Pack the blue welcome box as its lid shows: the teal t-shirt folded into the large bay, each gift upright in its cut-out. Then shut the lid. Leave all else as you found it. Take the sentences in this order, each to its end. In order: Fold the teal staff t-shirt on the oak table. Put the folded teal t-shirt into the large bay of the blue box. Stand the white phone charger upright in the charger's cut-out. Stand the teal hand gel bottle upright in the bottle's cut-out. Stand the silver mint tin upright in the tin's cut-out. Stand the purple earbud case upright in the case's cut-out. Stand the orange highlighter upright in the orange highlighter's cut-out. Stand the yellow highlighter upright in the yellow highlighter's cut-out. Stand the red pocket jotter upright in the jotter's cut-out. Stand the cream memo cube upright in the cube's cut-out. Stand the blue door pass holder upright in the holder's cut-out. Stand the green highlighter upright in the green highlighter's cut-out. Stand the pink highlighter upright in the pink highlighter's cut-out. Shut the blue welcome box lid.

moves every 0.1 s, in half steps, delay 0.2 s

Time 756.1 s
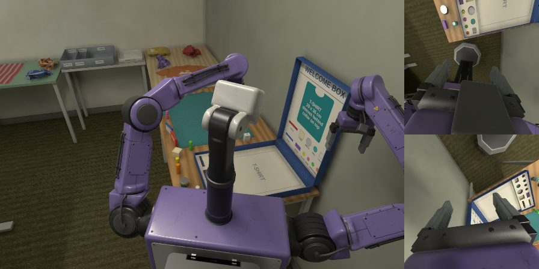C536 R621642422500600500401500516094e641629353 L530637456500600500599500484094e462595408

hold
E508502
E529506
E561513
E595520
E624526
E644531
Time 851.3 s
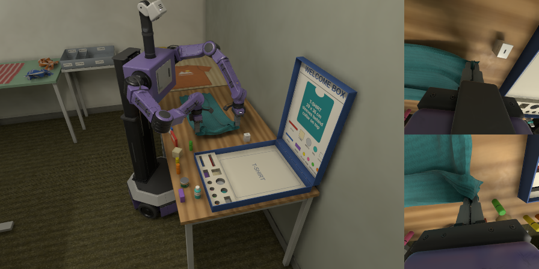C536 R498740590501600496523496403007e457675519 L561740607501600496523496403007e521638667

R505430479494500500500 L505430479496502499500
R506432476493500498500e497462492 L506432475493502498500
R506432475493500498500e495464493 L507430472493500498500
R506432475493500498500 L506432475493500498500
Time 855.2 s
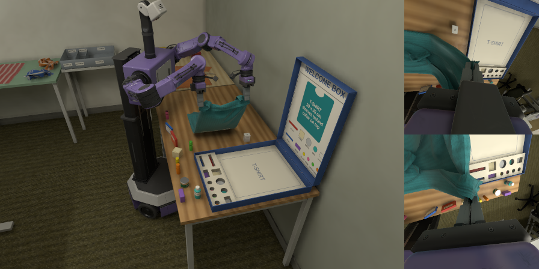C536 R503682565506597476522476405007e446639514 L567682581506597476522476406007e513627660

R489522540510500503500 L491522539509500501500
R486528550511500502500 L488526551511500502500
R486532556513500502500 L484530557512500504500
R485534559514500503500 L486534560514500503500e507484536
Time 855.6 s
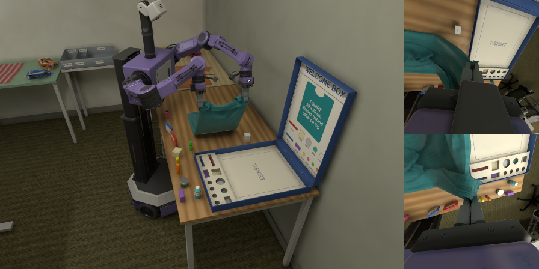C536 R502684568505598479522479405007e448641514 L566685584505598479522478405007e513625663

R485534559514500503500e529538509 L485534559514502503500
R486532556512500504500e529540509 L486532556514502503500
R488526549511500502500e522532507 L488526549511500502500
R491520539509500501500e517524507 L490520538510500503500
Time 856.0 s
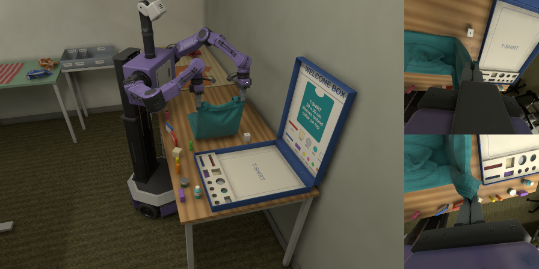C536 R499691579503599488522488403007e454648516 L563691595503599488522488403007e514621670

R494512524 L494512524
hold
hold
hold
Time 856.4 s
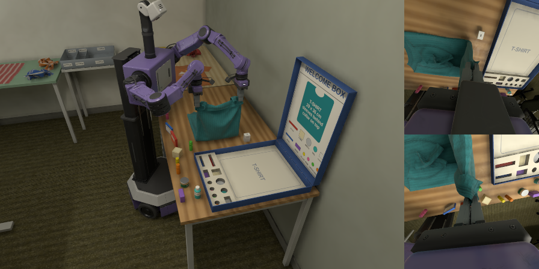C536 R498694586502600493522492403007e456651517 L562695602502600493522493403007e514620673

hold
hold
hold
hold
hold
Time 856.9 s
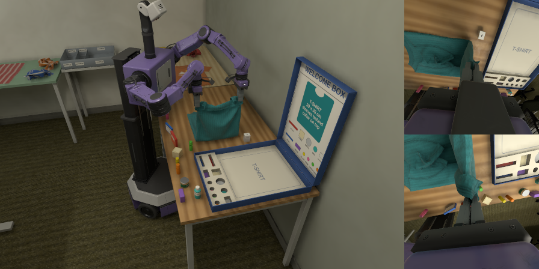C536 R498695586502600493522493403007e456651517 L562695602501600493522493403007e514620673

hold
R498506505 L498504507
R496512512 L496510512
R494518519 L494516519
R494518524 L494520524497500499500
R493522528497500499500 L493524528
R490526531 L492526531497500499500
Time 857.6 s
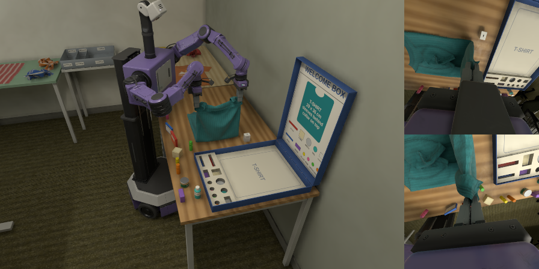C536 R497697588502600493522493403007e457652518 L561697604501600493522493403007e514619674

R489530536496500499500 L491528533497500499500
R489532536 L490530538
R491534539497500499500 L491534539496500499500
R489536540497500499500 L490536542
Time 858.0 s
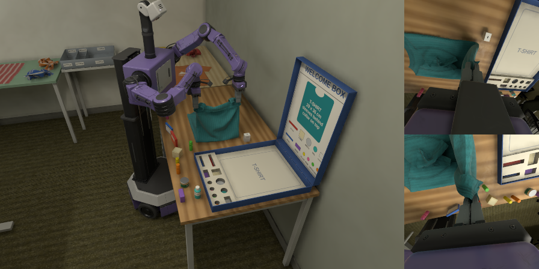C536 R496701593502600491522490403007e461654521 L559701609503600491522491403007e515618679

R490536544 L488538543496500499500
R488538545496500499500 L488538545e507502542
R488540545 L488540545496500499500e507504542
R487542547496500499500 L489542546e507506542
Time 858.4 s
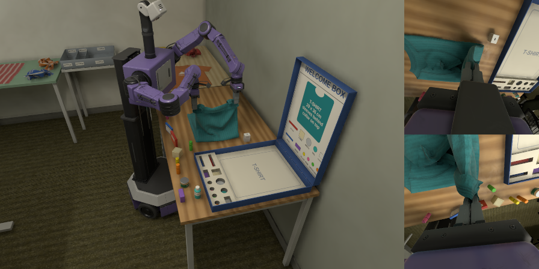C536 R494709602503599489522488403007e469658527 L557709618503599488522488403007e515617687

R489542546495498498500 L488544549496500499500e502504542
R488544549493498498500 L488544549493500498500
R488546549492500496500 L488546549491500499500
R488546549490500497500 L488546549490500497500
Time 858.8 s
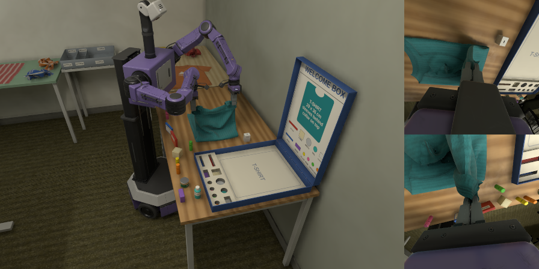C536 R492717610503599485522485404007e475661535 L555717626504599486523485404007e516618695

R489548546490500497500 L490548548491500499500
R489546546491500499500 L489546546490500497500
R489546546493500498500 L489546546490500497500
R489546546492500496500 L489546546490502497500
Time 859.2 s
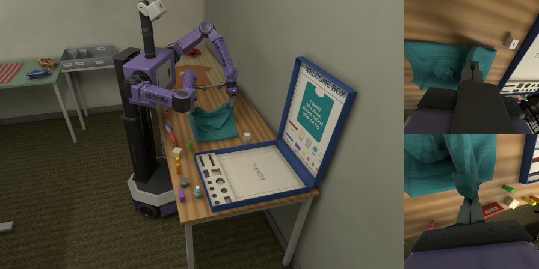C536 R490724617505598480522479405007e480664544 L554724634505598480522480405007e516619701

R489546546492500496500 L489546546491502499500
R490542542492500496500 L490542542491500499500
R493528528 L491528529
R496512512497500499500 L496514512
